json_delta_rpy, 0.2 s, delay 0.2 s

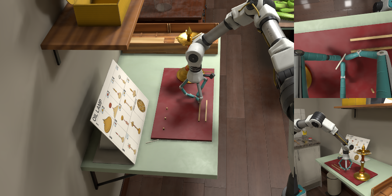R 378 -606 809, 0 0 -100, 65 76 0, 14, tips 0 -13 167, 12 7 167, -12 7 167. Base. Camera 384 891 2134, 12 -75 -65, -99 -8 -10

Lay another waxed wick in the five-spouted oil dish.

{"arm": {"grip": 0.04, "thumb": {"thumb_x": 0.0, "thumb_y": 4.7, "thumb_z": 0.0}, "index": {"index_x": -4.1, "index_y": -2.1, "index_z": -0.1}, "middle": {"middle_x": 3.8, "middle_y": -1.8, "middle_z": -0.1}}}
